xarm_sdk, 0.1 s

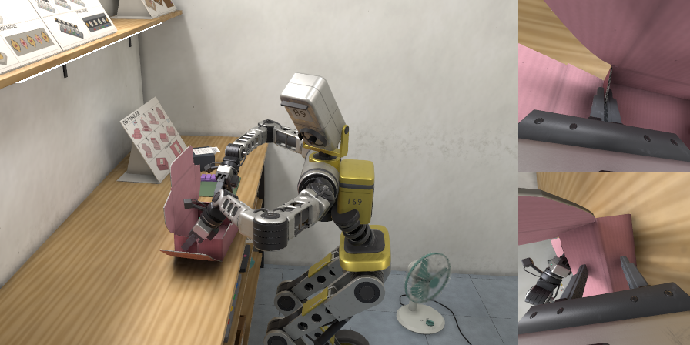R 397 42 86, 14 76 -64, -1 -64 -77, 59. L 439 270 43, 62 -1 -78, -2 -100 0, 2. Base. Camera -35 1635 863, 16 -91 -37, -98 -18 0
right.set_servo_cartesian([396.9, 41.6, 85.7, -129.6, -4.6, -6.4])
right.set_gripper_position(459)
left.set_servo_cartesian([439.1, 269.9, 43.0, -179.8, -38.6, -1.5])
left.set_gripper_position(18)
base.move(0.0, 0.0, 0.0)

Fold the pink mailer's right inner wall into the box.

right.set_servo_cartesian([395.4, 51.9, 77.4, -141.0, -9.1, -8.5])
right.set_gripper_position(462)
left.set_servo_cartesian([438.7, 270.4, 36.6, -179.9, -39.7, -1.5])
left.set_gripper_position(3)
base.move(0.0, 0.1, 0.0)
